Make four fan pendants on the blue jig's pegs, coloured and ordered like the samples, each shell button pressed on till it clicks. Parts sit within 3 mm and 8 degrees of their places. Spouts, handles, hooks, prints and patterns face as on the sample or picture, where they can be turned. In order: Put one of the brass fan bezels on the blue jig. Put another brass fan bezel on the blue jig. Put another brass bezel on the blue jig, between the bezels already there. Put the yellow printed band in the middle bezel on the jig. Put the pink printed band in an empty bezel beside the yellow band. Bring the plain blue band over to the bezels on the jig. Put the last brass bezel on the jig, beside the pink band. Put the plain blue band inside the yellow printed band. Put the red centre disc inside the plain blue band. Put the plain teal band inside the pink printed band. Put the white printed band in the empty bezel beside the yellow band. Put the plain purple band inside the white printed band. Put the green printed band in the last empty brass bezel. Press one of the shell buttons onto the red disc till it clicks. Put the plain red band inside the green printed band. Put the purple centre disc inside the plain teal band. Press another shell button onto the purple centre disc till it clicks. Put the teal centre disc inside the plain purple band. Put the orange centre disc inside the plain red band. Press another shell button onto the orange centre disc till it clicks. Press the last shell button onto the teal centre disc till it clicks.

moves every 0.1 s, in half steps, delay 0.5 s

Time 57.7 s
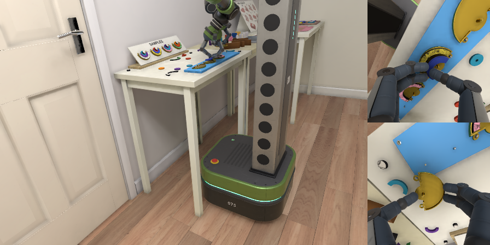C526 R549556627498600501423499436044t500473628i512534633m488534633e615470605 L530561567493600505400493505001t500510630i512491630m488492630e519470493

R519512455498364500500
R517518457498370500500
R515524463498388500500 Lt500489493
R512528469498408500500
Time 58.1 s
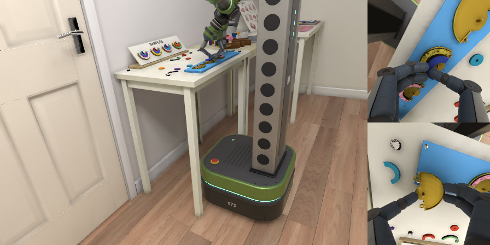C526 R552556620500600500489500401044t500473628i512534633m488534633e626466615 L530561567493600505400493505001t500510630i512491630m488492630e519470493

R508526477498438500500
R505522486498462500500
R503514492
hold
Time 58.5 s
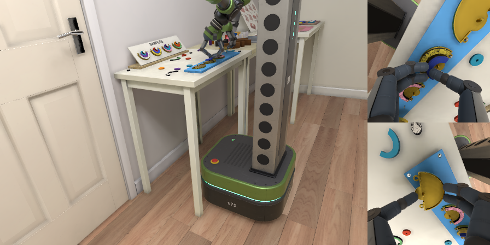C526 R555558613501600500558500419044t500473628i512534633m488534633e632461628 L530561567493600505400493505001t500510630i512491630m488492630e519470493

hold
hold
hold
R498504500 L502506498500500502500
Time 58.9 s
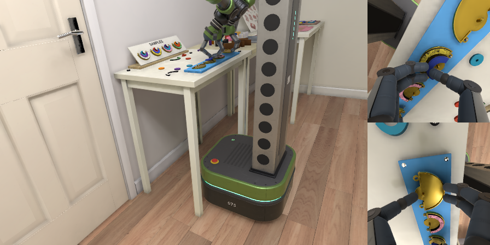C526 R556563610501600500582499443044t500473628i512534633m488534633e633459633 L530561567493600505400493505001t500510630i512491630m488492630e519470493

R498508500500502500500 L502510498
R496512500 L502512498
R498512500502502502500t500509497i500490496m500489496 L502512498
R498510498 L502508498
R498508498 L504506498498502498500
R498506500500502500500 L504506498496502494500
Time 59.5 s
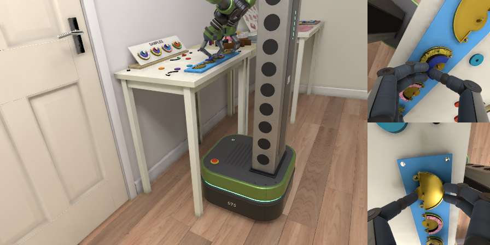C526 R556563609501600500583499445044t500473628i512534633m488534633e634459633 L530561567493600505400493505001t500510630i512491630m488492630e519470493

L502508500493500490500
R498504500 L500508500493500488500
L500504500493500488500
L500504498
